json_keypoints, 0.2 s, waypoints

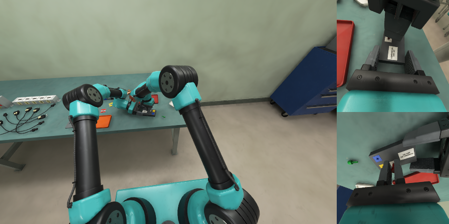R 660 77 54, 2 -1 -100, 42 91 0, 11. L 668 129 26, -21 -90 -37, -97 23 1, 59. Camera 48 -9 698, 65 -7 -75, -11 -99 0
{"right": {"points": [657.8, 78.7, 174.4, 653.5, 63.3, 54.5, 666.2, 91.1, 54.4]}, "left": {"points": [694.0, 237.2, 70.6, 629.6, 137.7, 26.6, 706.8, 119.7, 25.9]}}

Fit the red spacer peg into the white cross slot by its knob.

{"right": {"points": [657.7, 78.7, 170.4, 656.2, 67.4, 50.5, 665.5, 86.8, 50.4]}, "left": {"points": [694.3, 236.4, 71.5, 636.8, 135.8, 26.4, 700.1, 120.9, 26.1]}}
